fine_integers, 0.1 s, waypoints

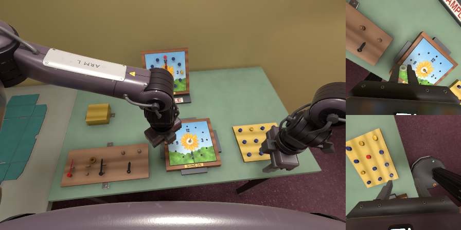R 312 -305 115, 0 0 -100, -99 13 0, 60. L 385 24 102, 6 -2 -100, 63 -78 6, 20. Base. Head 0 56. Camera 126 -3 657, 56 0 -83, 0 -100 0
31218,-30533,11530,-20662,23628,40,5979,38505,2442,10151,29212,10310,765,1957,0,0,0,-17,9782

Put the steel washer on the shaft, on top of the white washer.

31188,-30467,11562,-20618,23625,31,5979,38885,391,10008,28742,11155,-178,1643,8,4,-3,-7,9784
